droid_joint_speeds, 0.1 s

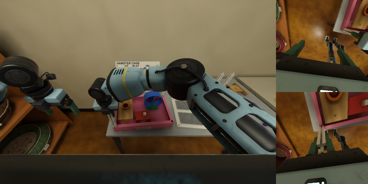R joints 105 -16 -110 71 102 -71 79, 386 157 968, 1 0 -100, 8 -100 0, 24. L joints 107 74 -89 129 96 -94 54, 332 332 1084, 0 -1 -100, 0 -100 1, 110. Torso joints 508. Base. Head 0 45. Camera 106 0 1436, 71 0 -71, 0 -100 0

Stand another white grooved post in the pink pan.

[0.00, 0.00, -0.01, 0.01, -0.02, 0.01, 0.02, 0.64, 0.00, 0.00, 0.00, 0.00, 0.00, 0.00, 0.00, 0.00, 0.000, 0.000, 0.000, 0.00, 0.00, 0.00]
